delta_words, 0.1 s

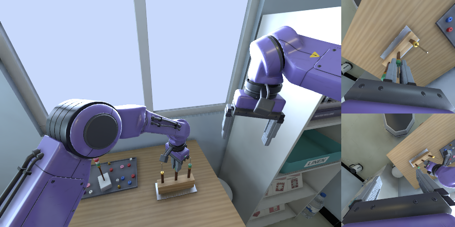R 202 250 301, 0 100 0, -97 0 25, 94. L 27 533 427, 0 100 0, -69 0 72, 14. Base. Camera 699, 0 51 86, 100 0 0

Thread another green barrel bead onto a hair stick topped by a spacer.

R right 0 L down 1 close 14 B500500500
